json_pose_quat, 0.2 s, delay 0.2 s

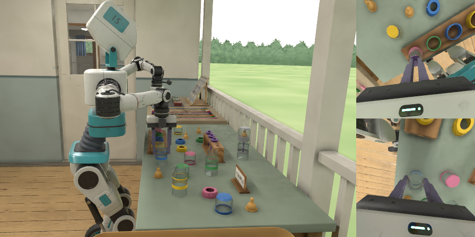R 273 -361 67, 0 0 -100, 99 -11 0, 55. L 345 140 145, 0 -1 -100, -53 -85 0, 14. Base. Camera 24 -1574 493, 25 94 -21, 97 -25 2
{"right": {"position": [0.273, -0.361, 0.067], "rotation": [0.000, -0.746, -0.666, -0.002], "gripper": 0.055}, "left": {"position": [0.345, 0.140, 0.145], "rotation": [0.002, 0.961, -0.275, 0.002], "gripper": 0.014}, "base": [0.000, 0.000, 0.000]}

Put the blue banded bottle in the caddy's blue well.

{"right": {"gripper": 0.044}, "left": {"position": [0.345, 0.140, 0.144], "gripper": 0.030}}
